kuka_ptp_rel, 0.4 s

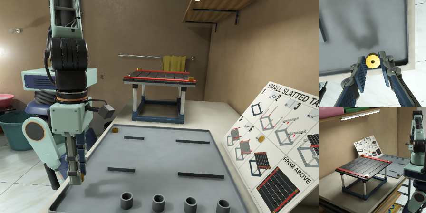R joints 63 49 0 94 -1 37 -68, 270 -478 62, 0 -1 -100, 11 -99 1, 26. Torso joints 418. Base. Camera 474 -890 362, -2 96 -28, 100 4 5

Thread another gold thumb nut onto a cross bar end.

PTP_REL {A1 0.02, A2 -0.92, A3 0.02, A4 0.20, A5 0.00, A6 0.72, A7 -0.01}
GRIP(16.2)
